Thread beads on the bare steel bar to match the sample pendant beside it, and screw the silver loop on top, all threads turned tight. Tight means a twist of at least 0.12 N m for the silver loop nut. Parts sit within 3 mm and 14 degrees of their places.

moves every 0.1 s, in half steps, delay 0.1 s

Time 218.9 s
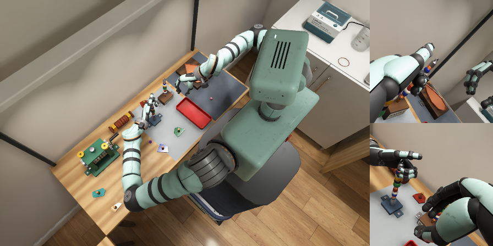C566 R503738393485593466409500541021t513522604i520556605m506556605e586706449 L480745383588500548548500412000t554419567i519454568m504454572e468729271

L497496516502442500500t501501500i501500500m499500500
L495498516500442500500t500501500m499500500
L495498514500442500500i502499500m498500500
L493498513500442500500
L493496513500442500500i502499500m498500500
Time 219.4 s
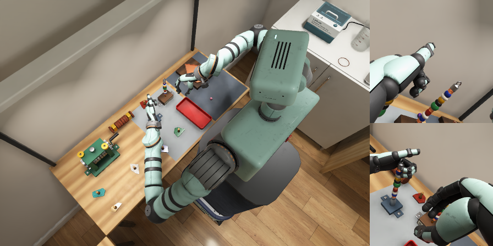C566 R503737393485593466409500541021t513522604i520556605m506556605e586706449 L477745388550500587587500450000t554420567i519457567m503456570e490745267

L491496513502442500500i502499500e638564544
L489498511502440500500t500499500i503499500m498499500e651554563
L489498509500440500500m497499500e662536580
L488498507500444500500i503499501e659516592
L493498509500462500500e604502571
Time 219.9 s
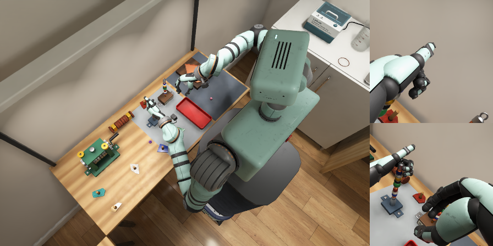C566 R504737393485593466409500541021t513522604i520556605m506556605e586706449 L472745391498500600600500502000t555420567i519459565m503458569e529756284

L501500510500484500500i505499498m496499498e537500535
L503498508i504500500m497500500
Lt499500500i503500499m498500498
Li501500498m499501497
Li500500496m500501496
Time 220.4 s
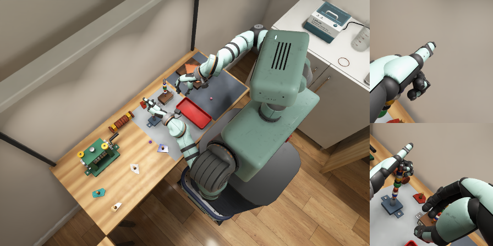C566 R503737393485593466409500541021t513522604i520556605m506556605e586706449 L470746391485500599599500515000t555420567i521463561m502460567e533756288

Li500500495m500501494
Li499500495m501501494
L514496505500510500500i499500495m501501494
L522496504500522500500i499499495m501500494
L526496502502528502500i500499495m501500494
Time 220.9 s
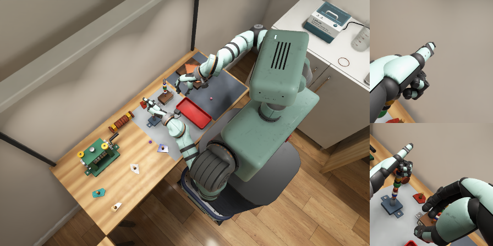C566 R503738393485593466409500541021t513522604i520556605m506556605e586706449 L470746391491501600600499509000t555420567i520461555m503461558e527757283

L528496502502530502500m500499495
L530494502500530502500i500499496m500499495
L530494500500530502500i499499496m501499495
L530494498502528502500m501499496
L528494498502528500500i500499496m501498496
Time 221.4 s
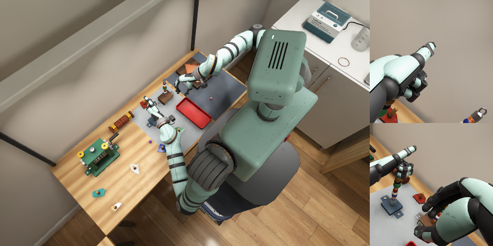C566 R503738393485593466409500541021t513522604i520556605m506556605e586706449 L474746390521501598598500479000t555420567i519459552m504460551e505752272

L530494496502528500500m500498495
L530494494502526502500
L530494494500526502500m500498495
L529494492500528502500i500499496
L529494490500528502500m500498495
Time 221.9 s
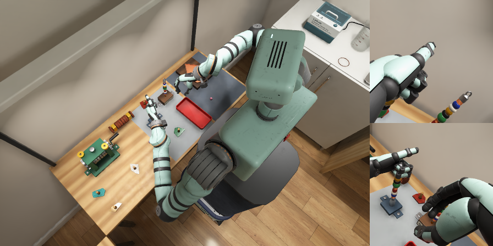C566 R503738393485593466409500541021t513522604i520556605m506556605e587706449 L476746389548500588588499452000t555420567i519459551m504460548e487743267

L527494490500526500500
L527494488500526500500
L527494486500526502500i500499496
L525494484500526502500
L525494484500526502500
